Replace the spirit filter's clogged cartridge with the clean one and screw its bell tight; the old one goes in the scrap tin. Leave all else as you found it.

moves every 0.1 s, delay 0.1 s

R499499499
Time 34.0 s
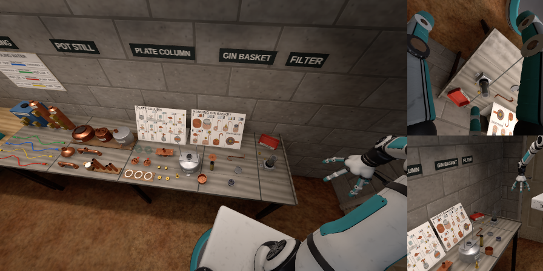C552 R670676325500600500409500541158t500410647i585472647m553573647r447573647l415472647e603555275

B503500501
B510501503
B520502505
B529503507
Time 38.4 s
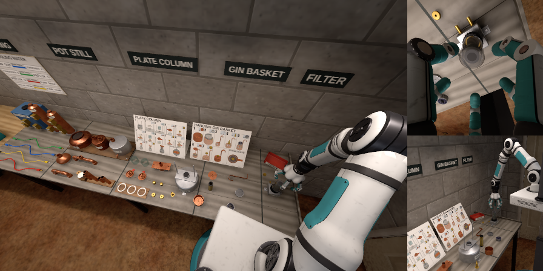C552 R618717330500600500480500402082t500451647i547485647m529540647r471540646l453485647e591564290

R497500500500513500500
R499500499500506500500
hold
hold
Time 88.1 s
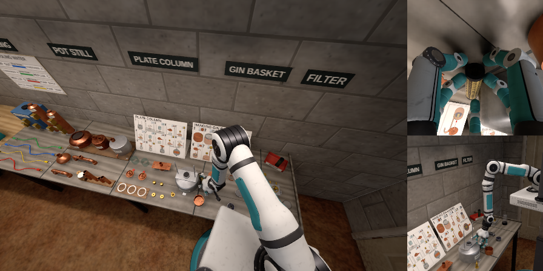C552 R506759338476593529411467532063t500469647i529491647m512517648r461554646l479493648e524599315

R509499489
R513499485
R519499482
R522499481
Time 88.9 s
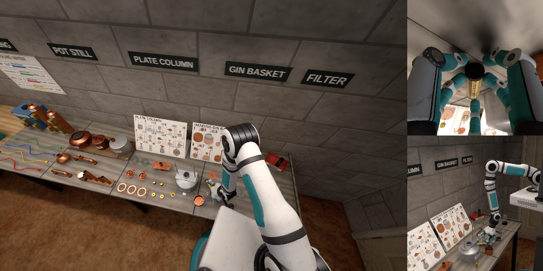C552 R520759326476593529411467532063t500469647i529491647m512517648r461554646l479494648e532600318

R510499488
R506499491
hold
R501500498
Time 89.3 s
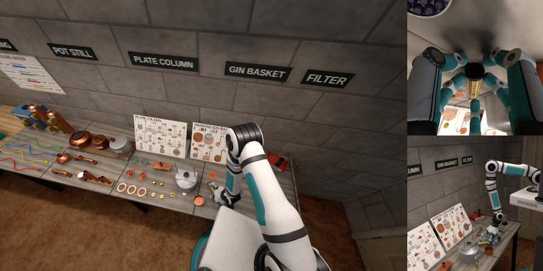C552 R524759322476593529411467532063t500469647i529491647m512517648r461554646l479494648e535600319

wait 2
Rm501502500l498499500
hold
Rm502502500l498499500
Rm502502500l498499500
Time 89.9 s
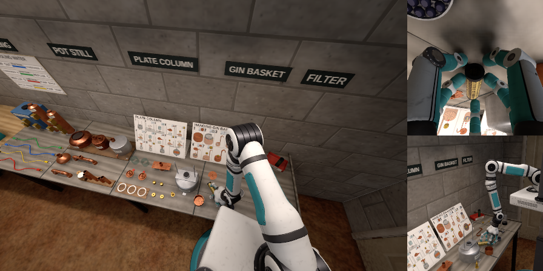C552 R524759322476593529411467532064t500469647i529491647m512518648r461554646l477493648e535601319

Rl498499500
Rm502502500l498499500
Rl498499500
Rm502502500l498499500
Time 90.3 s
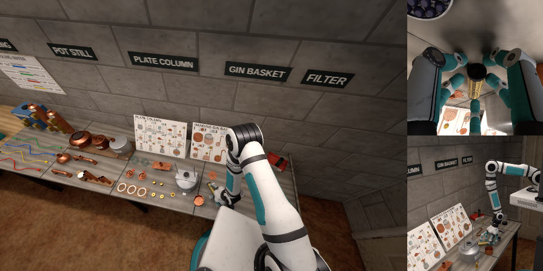C552 R524759322476593529411467532066t500469647i529491647m515520648r461554646l475492648e535601319

Rl498499500
Rm501502500l498499500
Rm501502500l498499500
Rm501502500l498499500
Rm502502500l498499500
R499496501500501499500l498500500
R498493504498501498500m502502499l498500499
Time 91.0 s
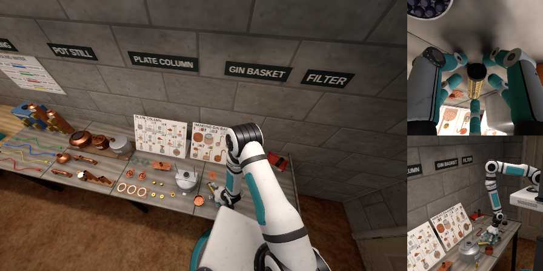C552 R524759322476593529411467533069t500469647i529491647m517524648r461554646l471490648e535601319

R494491510495501495500
R491490516492502491500m500501499
R488489522490503489500m500500499l501500499
R487490524488503488500
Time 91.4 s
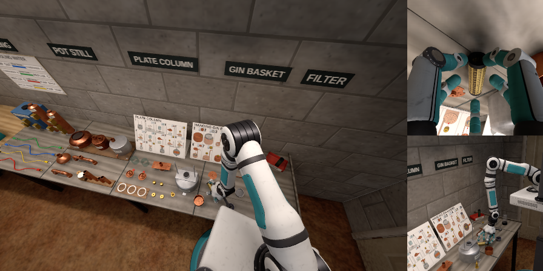C552 R521756327486597521410479537070t500469647i529491647m518525647r461554646l470490647e531594316

R486493523487503491500
R486495520487502494500
R492497515491501496500
R496498509495501498500
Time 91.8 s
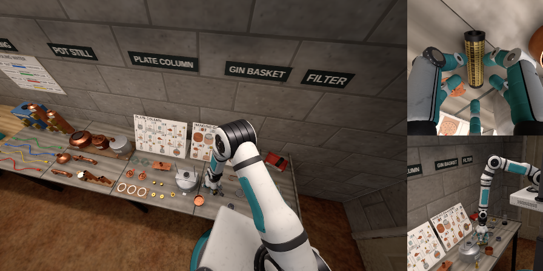C552 R516753337499600503410497543070t500469647i529491647m518525646r461554646l471490646e526591313

hold
R500498500499500500500
hold
hold
